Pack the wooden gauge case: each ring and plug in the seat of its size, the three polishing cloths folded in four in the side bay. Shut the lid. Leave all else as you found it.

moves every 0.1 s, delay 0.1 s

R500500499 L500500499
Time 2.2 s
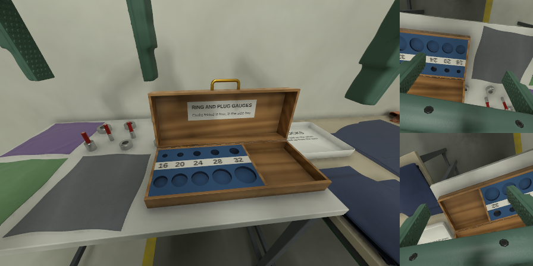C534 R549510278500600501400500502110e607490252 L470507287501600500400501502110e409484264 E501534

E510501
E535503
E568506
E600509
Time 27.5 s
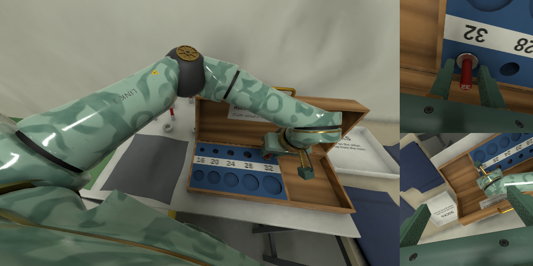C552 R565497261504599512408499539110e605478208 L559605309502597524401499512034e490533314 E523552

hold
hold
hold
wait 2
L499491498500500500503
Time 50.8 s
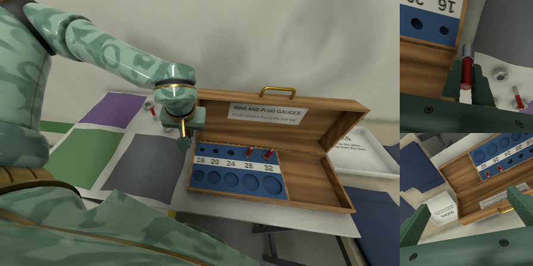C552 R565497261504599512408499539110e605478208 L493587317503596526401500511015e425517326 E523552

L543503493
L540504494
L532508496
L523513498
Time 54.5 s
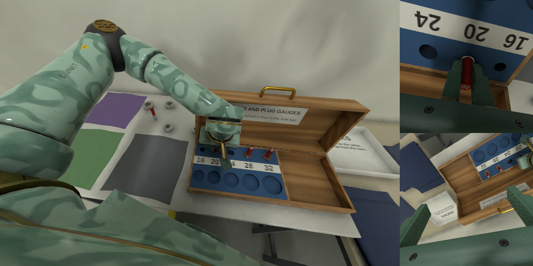C552 R565497261504599512408499539110e605478208 L513605315503597526401500512015e450528330 E523552

L500500499500500500520
hold
hold
hold
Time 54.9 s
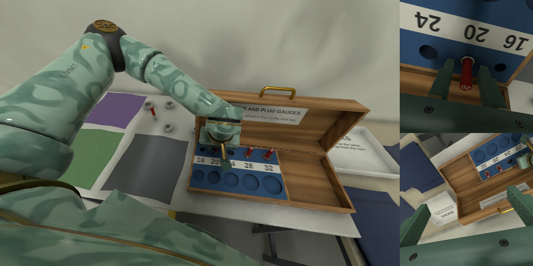C552 R565497261504599512408499539110e604478208 L513605315503597526401500512035e450528330 E523552

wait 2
L499491498
L498481496500500500504
L497471494
L495465492
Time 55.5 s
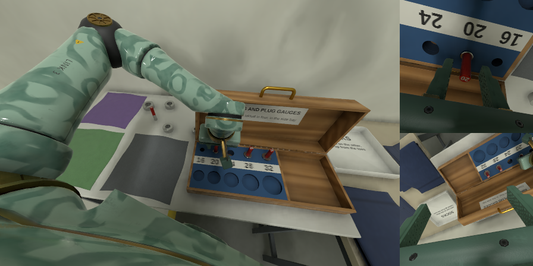C552 R565497261504599512408499539110e605478208 L512598314503597526401500512039e448523329 E523552

L486465495
L476469500500499500504
L465479507
L459490511
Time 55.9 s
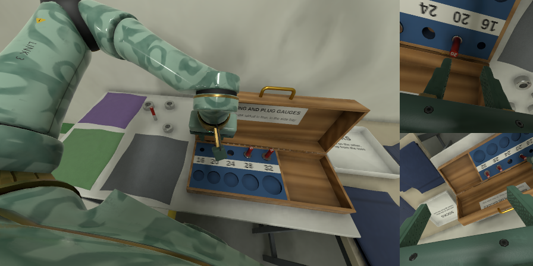C552 R565497261504599512408499539110e604478208 L503585314504596526401501512043e437515327 E523552

L457496514499499501500
L458498515499498501500
L458500517500498501500
L458501519500497501503
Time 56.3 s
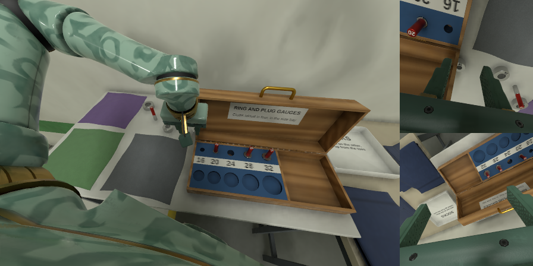C552 R565497261504599512408499539110e605478208 L485584320503597526400501510043e415516323 E523552

L458501521500497500500
L459502522500497500500
L462503524501497501500
L463504527501497501500
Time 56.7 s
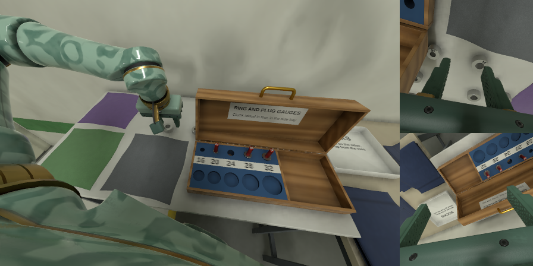C552 R565497261504599512408499539110e605478208 L468585329502597526400501506046e396521313 E523552

L466506531500498501500
L469508534500498501500
L473509536
L476510538
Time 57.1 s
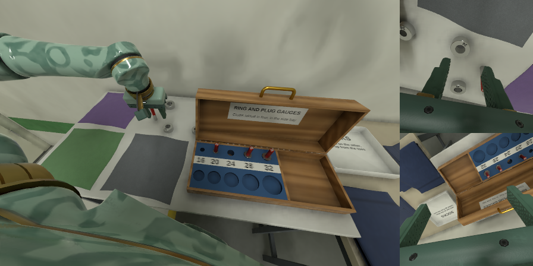C552 R565497261504599512408499539110e605478208 L455588343502597525400501503046e386526306 E523552

L477510537
L478510536
L481508532
L485507526
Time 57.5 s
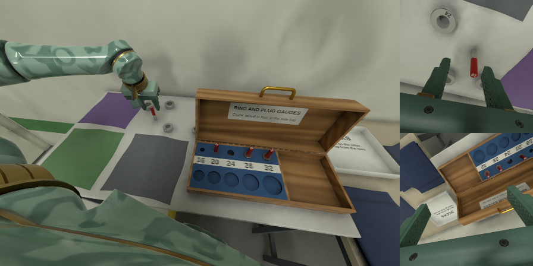C552 R565497261504599512408499539110e605478208 L446592358501597525400501503046e385528306 E523552

L488505520
L491503514
L495501507
hold
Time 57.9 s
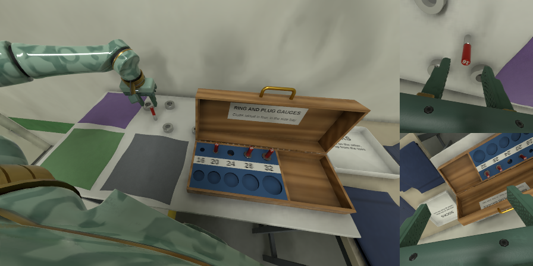C552 R565497261504599512408499539110e605478208 L443593364501597525400500503046e386529306 E523552

L500500500
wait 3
L501504501500500500496
L501510502500500500489
L502517503
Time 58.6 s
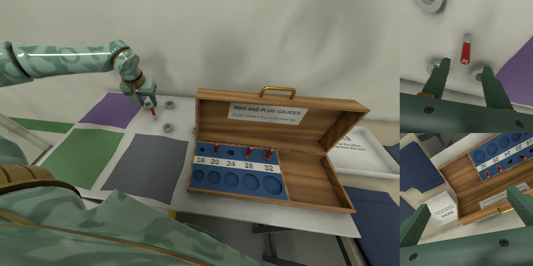C552 R565497261504599512408499539110e605478208 L443595365501597526400500503035e386529307 E523552

L502521503500501500496
L501520503
L500517502
L500513501
